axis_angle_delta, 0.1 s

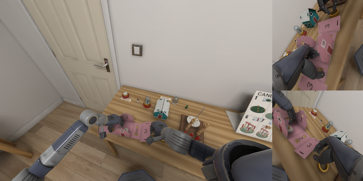R 325 -159 871, 2 11 -99, 100 -2 2, 10, tips 15 34 125, 24 59 126, 6 60 126, -10 41 66, -21 39 59. L 423 70 824, -1 3 -100, -41 91 3, 62, tips 15 -8 124, 21 -85 126, 4 -85 125, -12 -87 122, -27 -88 110. Base. Camera 115 -15 1439, 73 -12 -67, -17 -99 0

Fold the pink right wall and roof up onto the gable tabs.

right position: 0.5 -1.1 -2.1; rotation: 0.10 0.05 -0.99 9.1; gripper: 1.0; thumb: 0.0 0.0 0.0; middle: 0.0 0.0 0.0; ring: 0.0 0.0 0.0; little: 0.0 0.0 0.0
left position: 0.0 0.0 -0.9; rotation: -0.71 -0.22 0.67 0.2; gripper: 6.2; thumb: 0.0 0.0 0.0; middle: 0.0 0.1 0.0; ring: 0.0 0.0 0.0; little: 0.0 0.0 -0.1
base: 0.0 0.0 0.0
